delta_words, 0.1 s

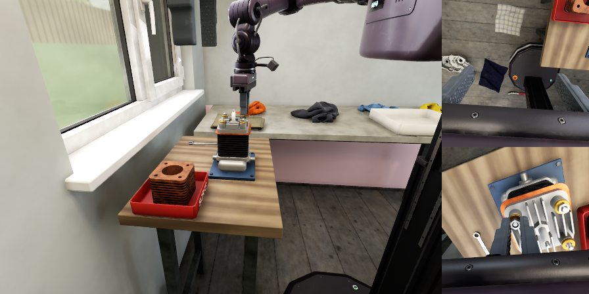R 74 190 740, 0 100 0, -37 0 -93, 12. L -25 -16 291, 0 100 0, 14 0 99, 110. Base. Camera 383, -1 40 92, 100 2 0

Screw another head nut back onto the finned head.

R right 0 tipaway 0 open 15 L right 0 B500500500
